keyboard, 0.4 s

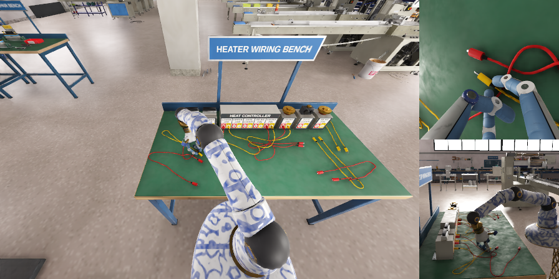R -67 694 510, 32 88 -35, -59 47 66, 24, tips 0 28 103, 14 7 146, -15 8 146. Base. Head 0 49. Camera 711, 0 75 66, 100 0 0

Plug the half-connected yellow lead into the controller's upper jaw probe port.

> x23 index -4 -2 -3 middle 3 -3 -2
